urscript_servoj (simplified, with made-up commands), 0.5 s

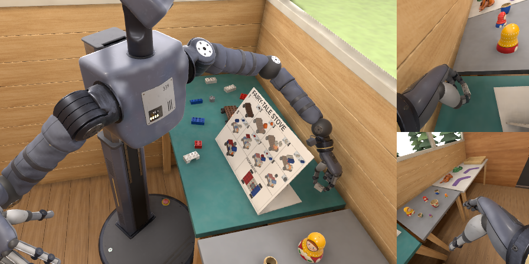R joints -29 38 88 130 -78 98 -142, 259 -441 1142, 30 64 -71, 90 -43 0, 96, tips 15 -12 123, 21 106 124, 4 106 125, -13 107 122, -28 104 102. L joints 55 62 -78 74 100 -30 -4, 589 384 832, -3 -28 -96, -99 13 0, 14, tips 15 -26 124, 15 -67 125, 7 -44 66, -10 -40 59, -21 -40 53. Torso joints 731. Base. Camera 666 -494 1723, -46 59 -67, 76 65 5
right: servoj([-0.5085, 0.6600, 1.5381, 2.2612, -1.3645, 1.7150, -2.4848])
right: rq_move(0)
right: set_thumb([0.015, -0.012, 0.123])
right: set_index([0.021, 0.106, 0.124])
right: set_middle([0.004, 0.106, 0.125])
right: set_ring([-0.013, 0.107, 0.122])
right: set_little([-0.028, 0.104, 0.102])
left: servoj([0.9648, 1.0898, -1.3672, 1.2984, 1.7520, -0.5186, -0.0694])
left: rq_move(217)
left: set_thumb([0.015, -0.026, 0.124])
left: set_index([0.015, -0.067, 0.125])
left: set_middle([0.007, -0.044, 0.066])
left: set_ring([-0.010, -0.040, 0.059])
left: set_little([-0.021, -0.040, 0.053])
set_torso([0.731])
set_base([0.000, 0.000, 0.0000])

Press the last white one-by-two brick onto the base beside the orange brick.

right: servoj([-0.5084, 0.6572, 1.5367, 2.2614, -1.3659, 1.7146, -2.4875])
left: servoj([0.9880, 1.1086, -1.3686, 1.3268, 1.7356, -0.5404, -0.0391])
left: rq_move(254)
left: set_thumb([0.016, -0.043, 0.120])
left: set_index([0.017, -0.051, 0.121])
left: set_middle([0.007, -0.045, 0.063])
left: set_ring([-0.010, -0.041, 0.057])
left: set_little([-0.021, -0.041, 0.052])
set_torso([0.732])
set_base([0.000, 0.000, 0.0003])
